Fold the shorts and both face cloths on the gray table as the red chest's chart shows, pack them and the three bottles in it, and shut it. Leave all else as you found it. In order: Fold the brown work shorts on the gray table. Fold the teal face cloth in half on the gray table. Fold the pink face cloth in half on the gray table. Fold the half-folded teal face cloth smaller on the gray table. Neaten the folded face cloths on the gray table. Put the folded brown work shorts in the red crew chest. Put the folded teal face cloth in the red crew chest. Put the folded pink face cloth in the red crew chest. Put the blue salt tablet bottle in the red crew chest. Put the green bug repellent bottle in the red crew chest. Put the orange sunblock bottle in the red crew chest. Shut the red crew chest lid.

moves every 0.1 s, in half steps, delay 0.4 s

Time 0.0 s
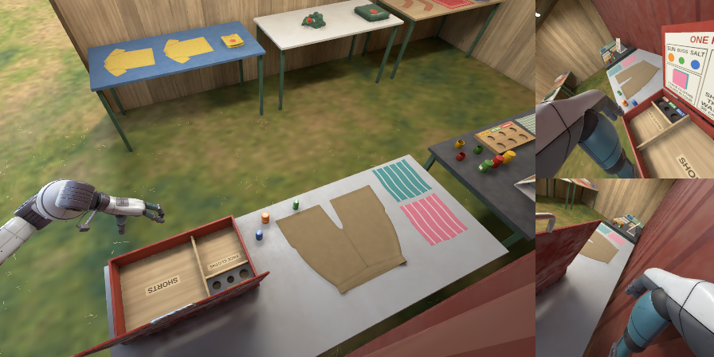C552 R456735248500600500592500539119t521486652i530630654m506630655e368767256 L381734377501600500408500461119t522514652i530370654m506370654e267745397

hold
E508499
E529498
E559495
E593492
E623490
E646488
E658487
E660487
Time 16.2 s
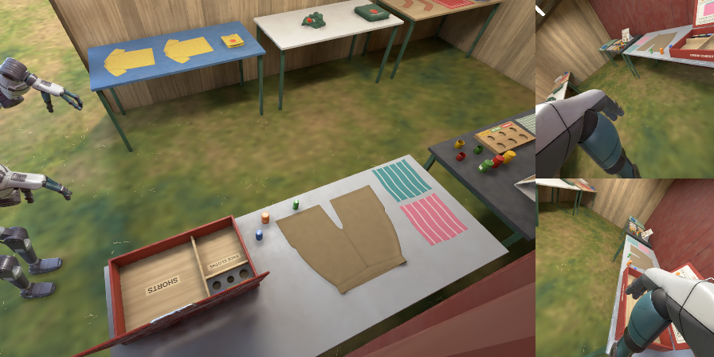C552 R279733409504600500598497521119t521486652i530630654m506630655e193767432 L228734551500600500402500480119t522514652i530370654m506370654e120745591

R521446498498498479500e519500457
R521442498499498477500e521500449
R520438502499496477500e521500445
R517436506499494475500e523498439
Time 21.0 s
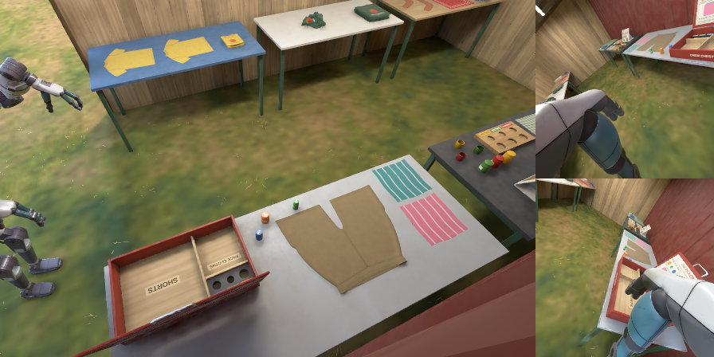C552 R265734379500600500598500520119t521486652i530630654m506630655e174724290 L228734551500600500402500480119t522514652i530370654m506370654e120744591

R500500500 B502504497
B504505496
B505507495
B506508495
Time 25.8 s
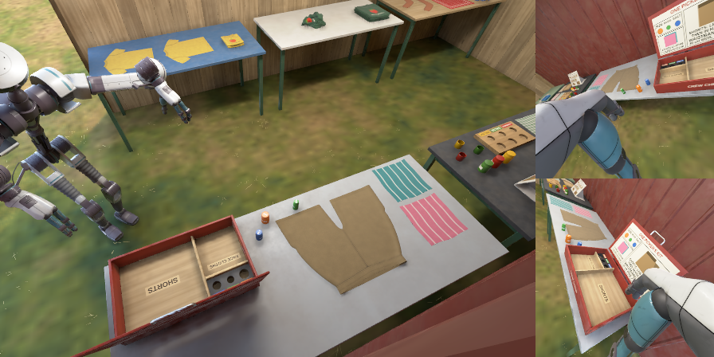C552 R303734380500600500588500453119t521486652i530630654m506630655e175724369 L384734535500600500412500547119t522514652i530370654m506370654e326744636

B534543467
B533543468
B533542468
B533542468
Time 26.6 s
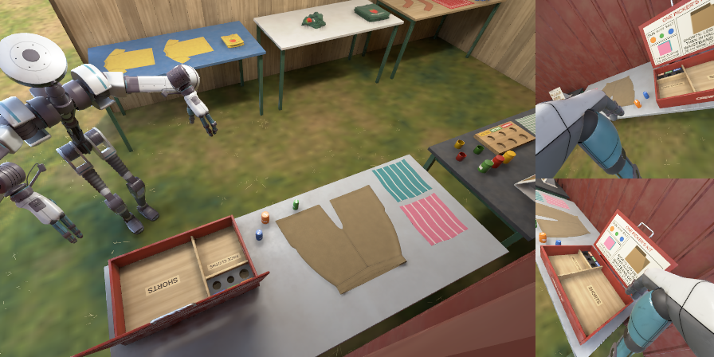C552 R312734375500600500578500438119t521486652i530630654m506630655e185724388 L420734513500600500422500563119t522514652i530370654m506370654e383744623

B531540470
B530539471
B530538471
B530538471
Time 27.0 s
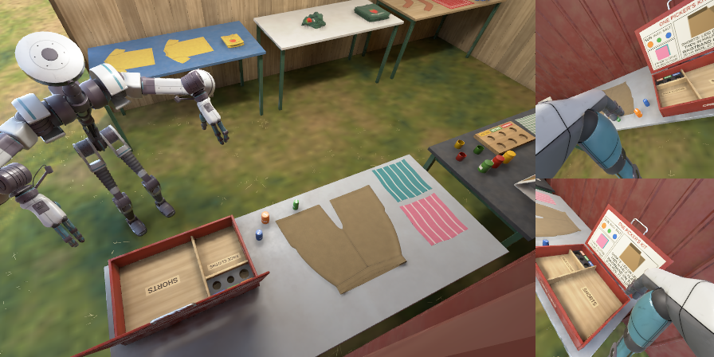C552 R316734373500600500573500432119t521486652i530630654m506630655e189724395 L434734502500600500427500568119t522514652i530370654m506370654e402744615

B529537472
B528536472
B527535473
B527534474
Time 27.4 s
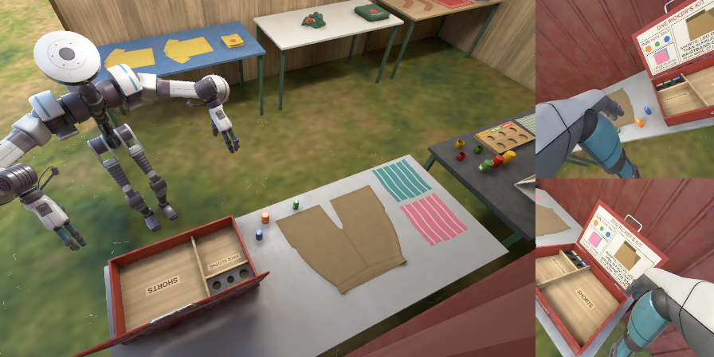C552 R320734370500600500566500425119t521486652i530630654m506630655e197724405 L450734487500600500434500575119t522514652i530370654m506370654e432744601

B526533475
B525533475
B524532476
B524531477
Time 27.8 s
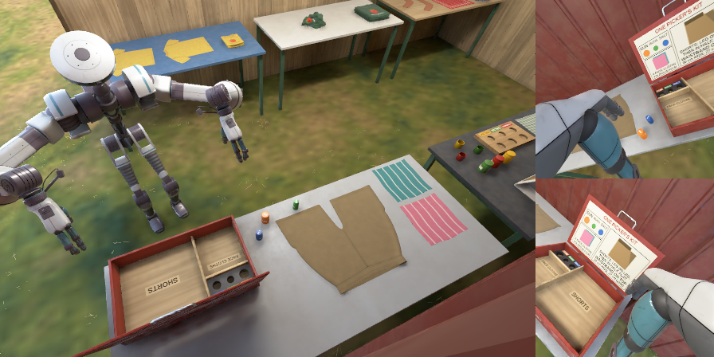C552 R323734367500600500560500420119t521486652i530630654m506630655e203724411 L462734474500600500440500580119t522514652i530370654m506370654e452744589

B523529478
B522528478
B521527479
B520526480
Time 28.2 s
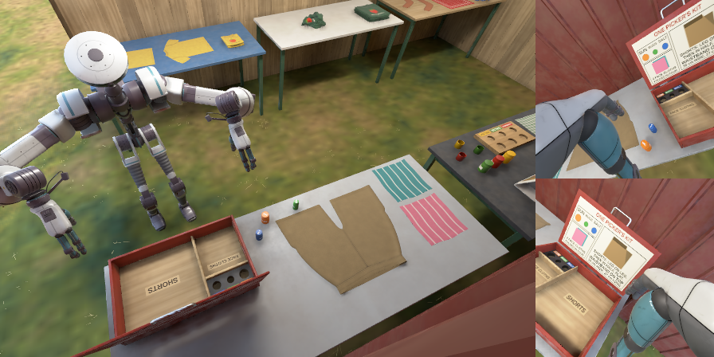C552 R325734364500600500555500417119t521486652i530630654m506630655e207724415 L471734462500600500445500583119t522514652i530370654m506370654e466744580

B519525482
B518524483
B517522483
B516521484
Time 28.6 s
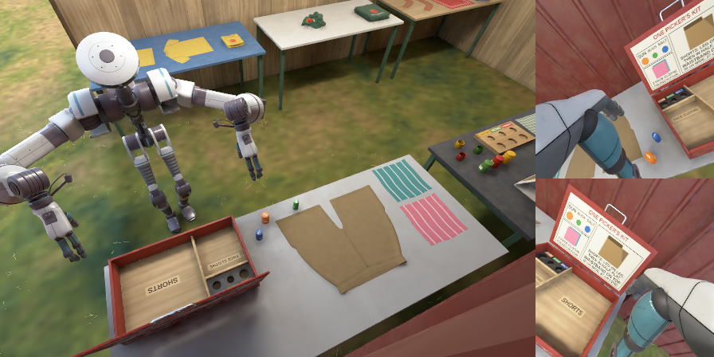C552 R327734362500600500550500414119t521486652i530630654m506630655e213724420 L478734451500600500450500587119t522514652i530370654m506370654e481744568

B515519485
B514518486
B513517487
B512516488
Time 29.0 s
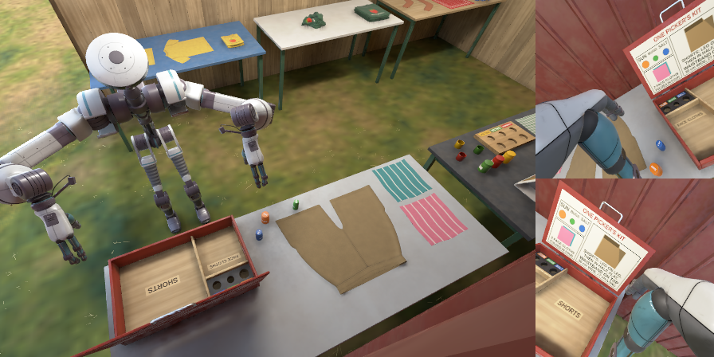C552 R329734359500600500545500411119t521486652i530630654m506630655e219724424 L485734440500600500455500589119t522514652i530370654m506370654e496744555

B511515489
B509513490
B508511492
B507510493
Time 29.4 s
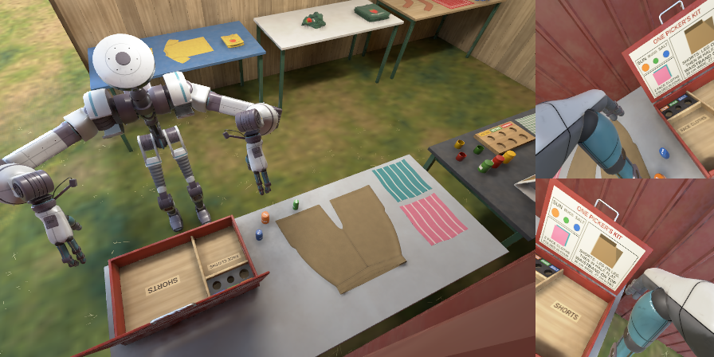C552 R330734357500600500542500409119t521486652i530630654m506630655e222724426 L489734432500600500458500591119t522514652i530370654m506370654e504744547

B507508494
B506507494
B504505496
B503504497
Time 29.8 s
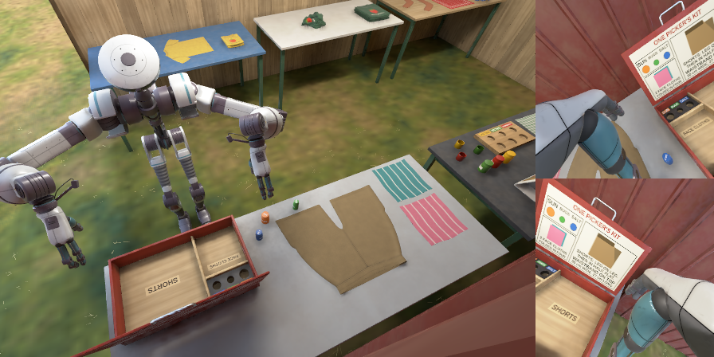C552 R331734357500600500540500408119t521486652i530630654m506630655e224724428 L491734428500600500460500592119t522514652i530370654m506370654e508744543

B502503498
hold
hold
hold
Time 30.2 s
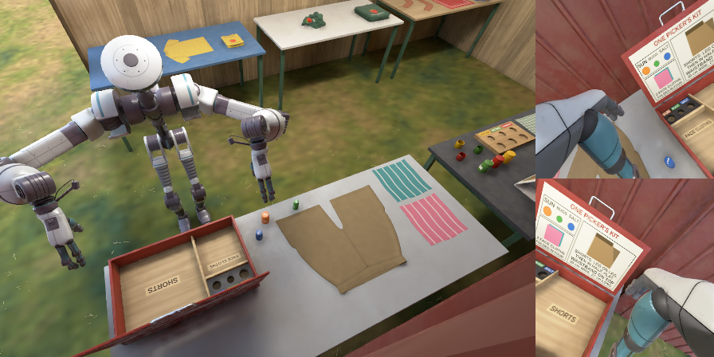C552 R332734356500600500539500408119t521486652i530630654m506630655e226724429 L493734424500600500462500592119t522514652i530370654m506370654e512745539

hold
E502502
E519513
E547532
E576550
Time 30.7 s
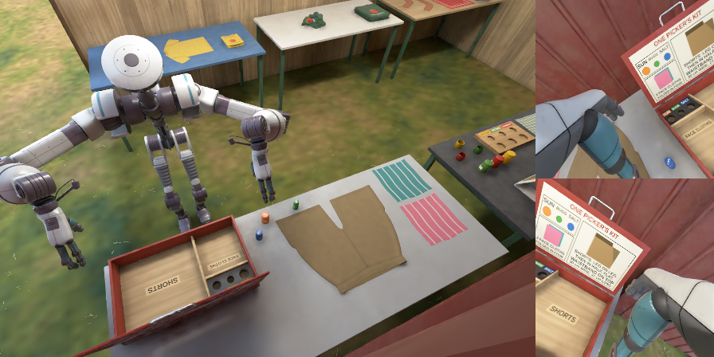C552 R331734356500600500538500408119t521486652i530630654m506630655e226724429 L493734424500600500462500592119t522514652i530370654m506370654e513744538

E589559
E580553
hold
hold
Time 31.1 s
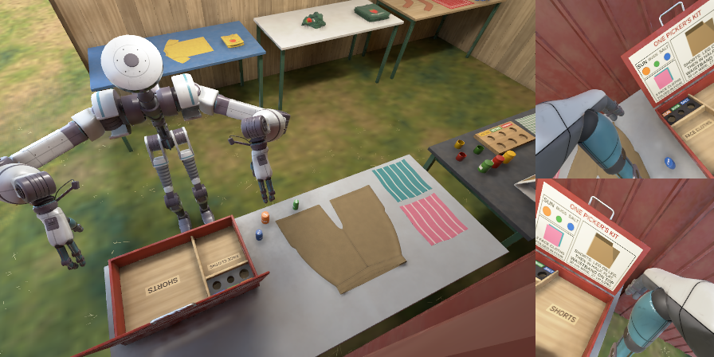C552 R331734356500600500538500408119t521486652i530630654m506630655e226724429 L493734424500600500462500592119t522514652i530370654m506370654e513745538

hold
hold
hold
hold
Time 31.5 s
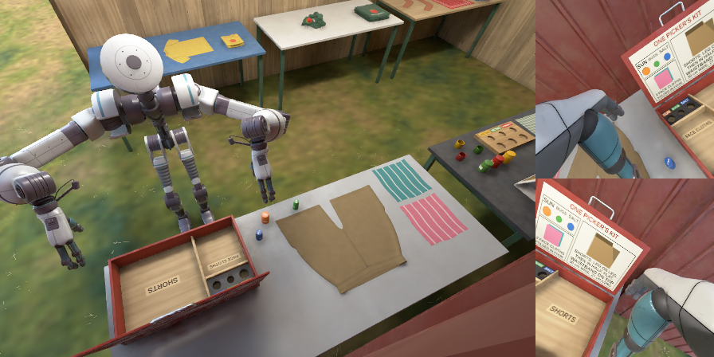C552 R331734356500600500538500408119t521486652i530630654m506630655e226724429 L493734424500600500462500592119t522514652i530370654m506370654e513745538

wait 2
B500501500
B500503499
B500505498
B499506498
B499508498
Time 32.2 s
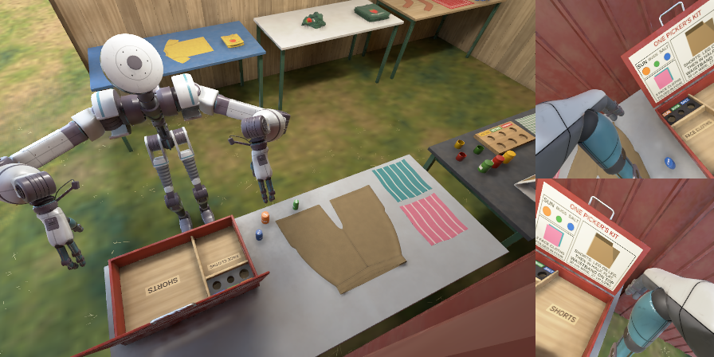C552 R331734356500600500538500408119t521486652i530630654m506630655e226724429 L493734424500600500462500592119t522514652i530370654m506370654e513744538

B499510497
B499511496
B499513495
B499515495
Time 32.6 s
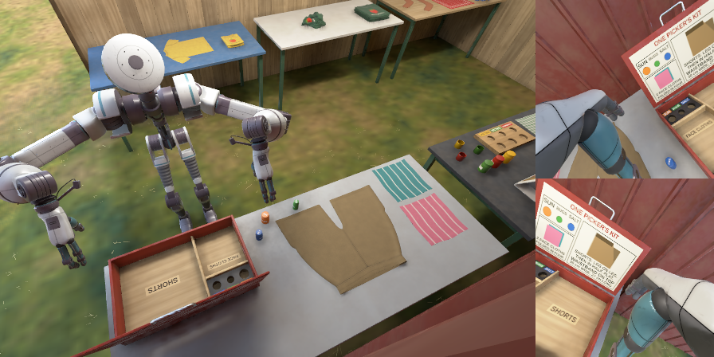C552 R333734357500600500538500407119t521486652i530630654m506630655e228724431 L494734424500600500462500593119t522514652i530370654m506370654e515745539

B499516494
B498518494
B498519493
B498521493
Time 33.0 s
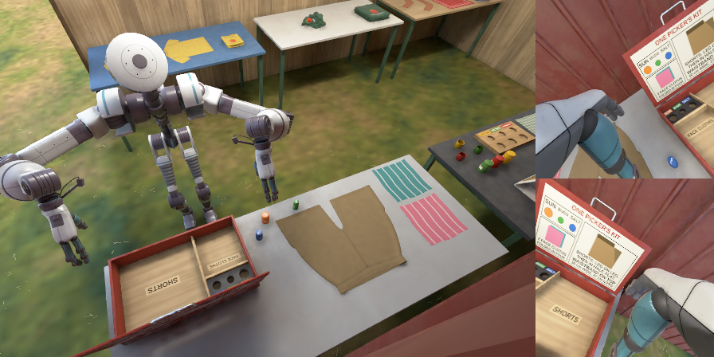C552 R334734359500600500537500407119t521486652i530630654m506630655e231724434 L497734425500600500464500593119t522514652i530370654m506370654e519744539

B498523492
B498525492
B498526491
B498527491
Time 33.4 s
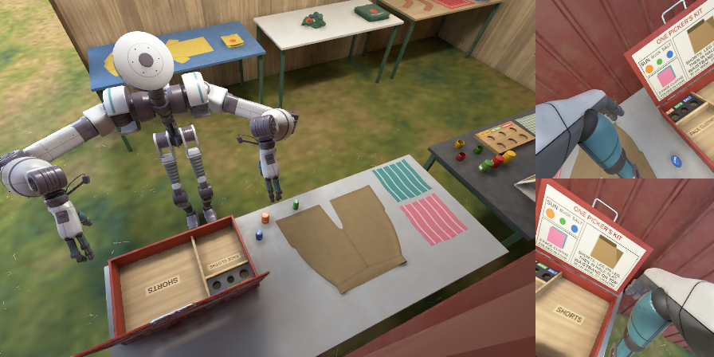C552 R337734363500600500535500406119t521486652i530630654m506630655e234724439 L501734425500600500465500594119t522514652i530370654m506370654e524744539

B497528490
B497529490
B497531489
B498532489
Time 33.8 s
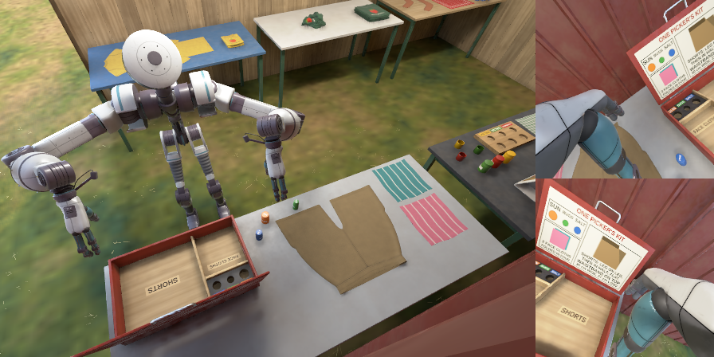C552 R342734368500600500533500405119t521486652i530630654m506630655e242724448 L508734426500600500468500595119t522514652i530370654m506370654e534744539

B498533488
B497534488
B497536488
B497537488
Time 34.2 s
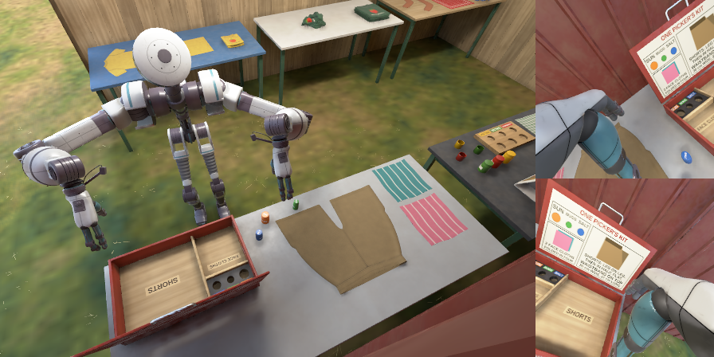C552 R347734373500600500530500405119t521486652i530630654m506630655e248724454 L513734427500600500470500595119t522514652i530370654m506370654e542744539

B497538487
B497538487
B497539486
B497540486
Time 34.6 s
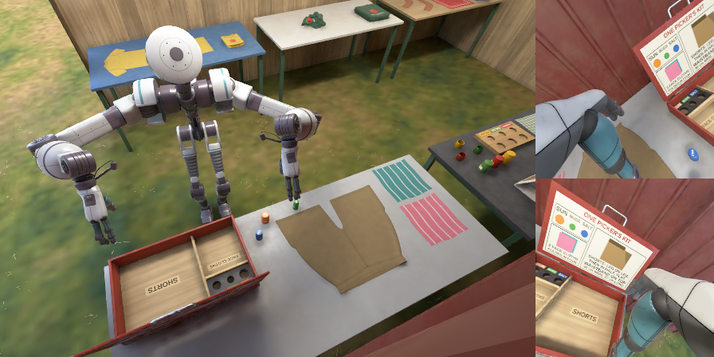C552 R353734379500600500527500404119t521486652i530630654m506630655e257724464 L522734427500600500473500596119t522514652i530370654m506370654e554745539

B496541486
B496541486
B497542486
B497543485
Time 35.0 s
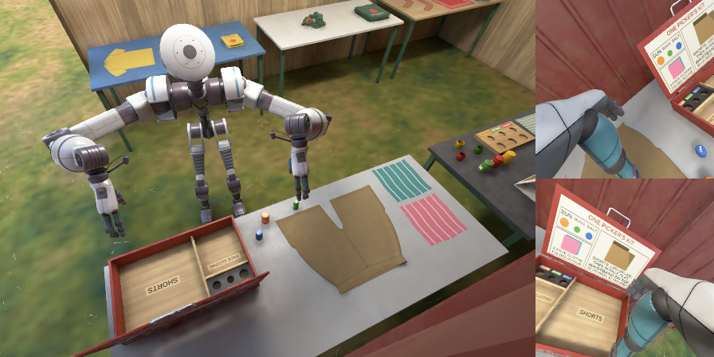C552 R361734386500600500523500403119t521486652i530630654m506630655e267724474 L531734428500600500477500597119t522514652i530370654m506370654e567744538

B497543485
B496543485
B496543485
B496544485
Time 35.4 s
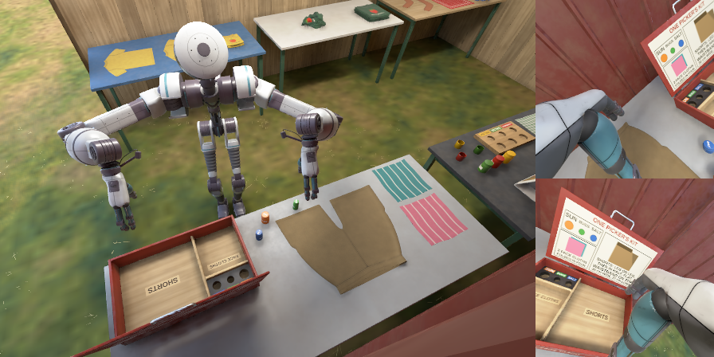C552 R370734394500600500519500402119t521486652i530630654m506630655e282724487 L542734428500600499482501598119t522514652i530370654m506370654e585744536

B497544485
B497544485
B497544485
B496544485
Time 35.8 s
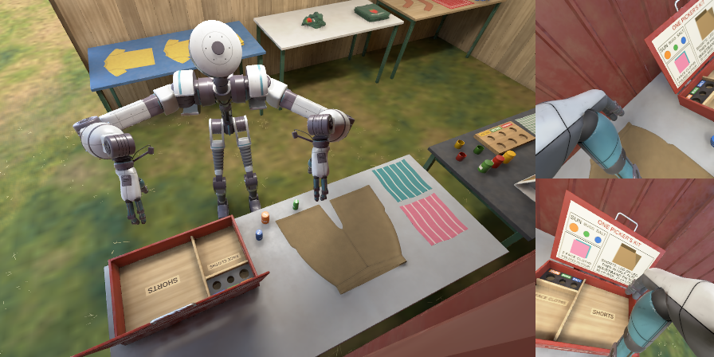C552 R377734400500600500515500401119t521486652i530630654m506630655e291724495 L551734428500600500485500599119t522514652i530370654m506370654e596744534

B496544485
B496544485
B497543485
B497543485
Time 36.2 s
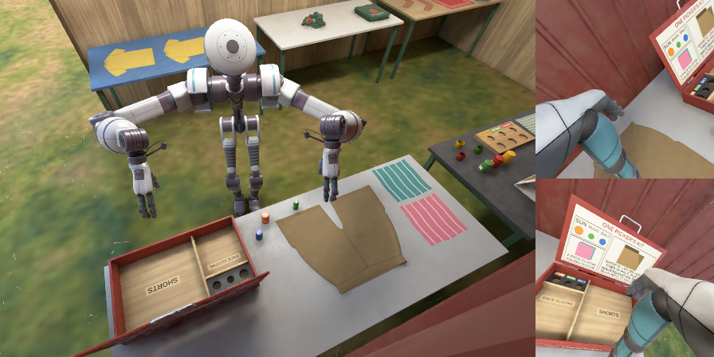C552 R388734408500600500510500401119t521486652i530630654m506630655e308724508 L562734426500600500490500600119t522514652i530370654m506370654e614744531

B497543485
B497542486
B497542486
B496541486
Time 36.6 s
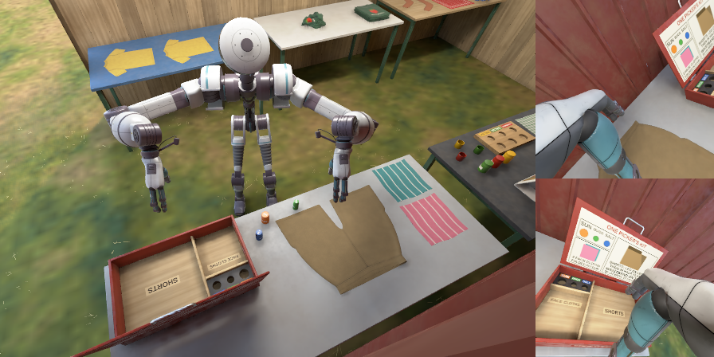C552 R398734414500600500506500400119t521486652i530630654m506630655e322724517 L572734425500600500494500600119t522514652i530370654m506370654e629744527

B496541486
B497539486
B497539487
B497538487
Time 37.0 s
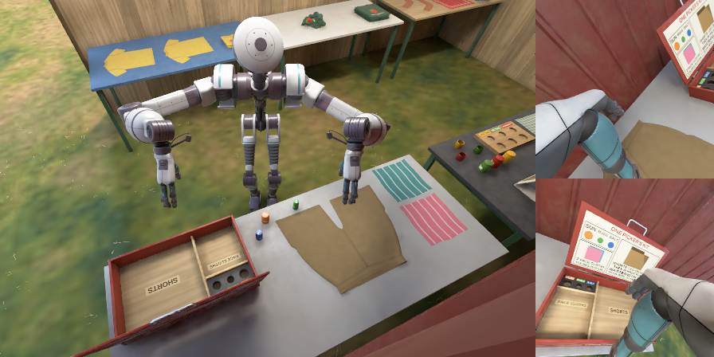C552 R406734419500600500502500400119t521486652i530630654m506630655e333724524 L581734424500600500498500600119t522514652i530370654m506370654e639744524

B497537487
B497536487
B497535488
B497534489
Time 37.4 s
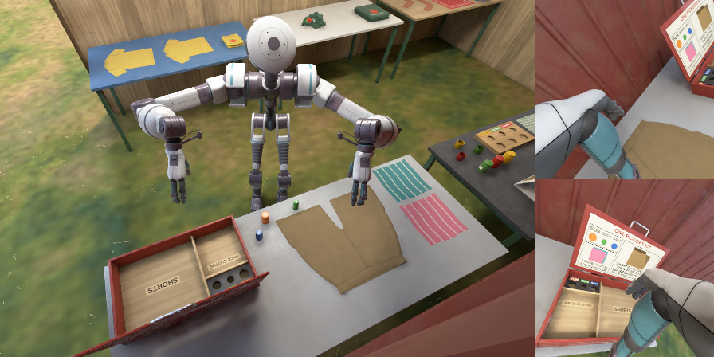C552 R415734424500600500499500400119t521486652i530630654m506630655e346724532 L590734422500600500502500600119t522514652i530370654m506370654e652744520

B497533489
B497532489
B498530489
B498529490
